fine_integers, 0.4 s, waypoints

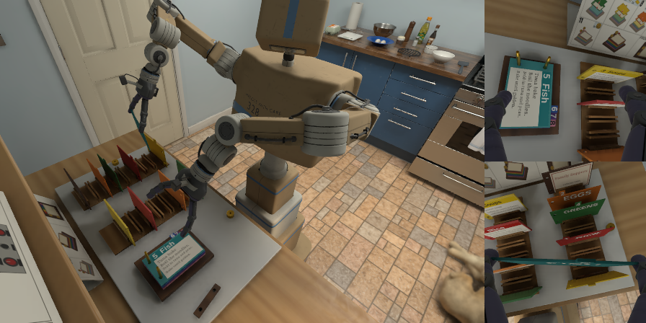R 440 -318 275, 51 -5 -86, -25 -96 -10, 126, tips 0 -84 140, 0 84 140. L 563 47 204, 62 -25 -75, 5 -94 35, 126, tips 0 72 146, 0 -72 146. Base. Camera 743 479 786, -55 -50 -67, -70 72 4
43952,-31768,27527,-29738,4261,-8312,12610,0,-8381,14032,0,8381,14050,56307,4663,20389,26601,2345,9083,12610,0,7159,14610,0,-7165,14622,0,0,0

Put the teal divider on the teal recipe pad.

47586,-24035,29527,-28090,10730,-6158,12610,0,-7761,14354,0,7412,14506,53407,-957,26389,21741,4554,9862,12610,0,7151,14614,0,-7156,14630,6,43,5
